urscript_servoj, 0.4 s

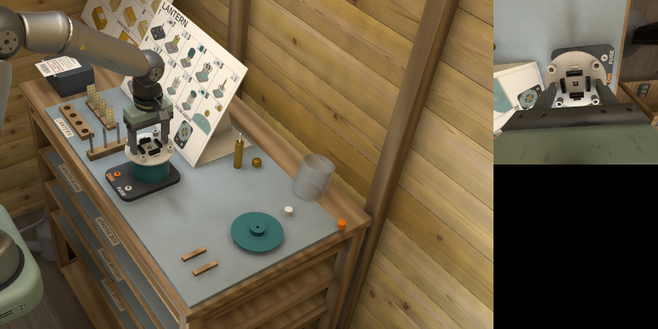R joints -23 16 -16 111 6 54 94, 486 71 117, 0 0 -100, -100 0 0, 75. Torso joints 516. Camera -62 -975 1100, 48 58 -66, 81 -58 8
servoj([-0.3985, 0.2803, -0.2831, 1.9306, 0.0985, 0.9444, 1.6417])
rq_move(81)
set_torso([0.516])

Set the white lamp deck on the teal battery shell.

servoj([-0.3965, 0.2910, -0.2812, 1.9403, 0.1031, 0.9239, 1.6376])
rq_move(93)
